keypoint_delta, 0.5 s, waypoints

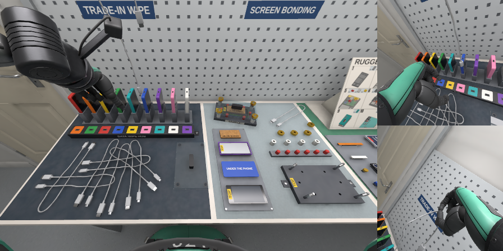R -158 -52 431, -38 82 43, -54 -57 62, 0, tips 17 40 107, 19 53 108, 6 45 65, -10 42 57, -22 41 52. L -205 246 317, 22 96 18, 65 0 -76, 26, tips 15 -19 125, 15 -75 126, 6 -44 75, -10 -40 66, -22 -39 60. Base. Head 0 43. Camera 488, 0 74 67, 100 0 0

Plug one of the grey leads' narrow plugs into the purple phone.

R500500500502502497498497503t501505497i501495497m500499500r500499501l500500500 L516515577504499503492500504t500500500i500500500m500500500r500500500l500500500 B500500500
